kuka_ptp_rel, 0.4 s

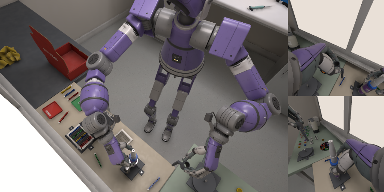R joints 83 23 -64 65 98 -53 3, 581 22 967, -34 52 -78, 84 55 0, 26, tips 15 18 124, 15 75 126, 7 43 73, -10 40 65. L joints 50 55 -21 122 41 -71 87, 541 224 1078, 36 -55 -75, -84 -54 0, 20, tips 15 -29 125, 21 -65 125, 4 -65 125, -12 -60 122. Torso joints 477. Base. Camera 751 128 1737, -51 -22 -83, -45 89 4

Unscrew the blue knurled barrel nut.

R: PTP_REL {A1 -4.77, A2 6.81, A3 -2.81, A4 23.30, A5 -44.69, A6 6.51, A7 59.85}
R: GRIP(25.7)
R: SET_middle({middle_x -1.0, middle_y -0.1, middle_z 0.4})
L: PTP_REL {A1 -0.13, A2 -0.08, A3 -0.11, A4 -0.07, A5 -0.14, A6 0.07, A7 0.01}
L: GRIP(5.1)
